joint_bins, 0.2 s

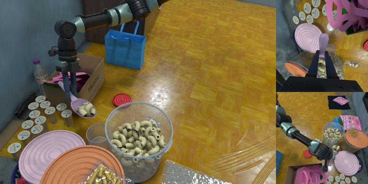R joints 22 58 -54 47 61 -78 -108, 640 61 250, 13 34 -93, -84 -46 -28, 18. Torso joints 24. Camera 656 654 800, -33 -65 -69, -91 40 7

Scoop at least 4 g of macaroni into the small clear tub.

125 120 129 117 125 144 117 26 128
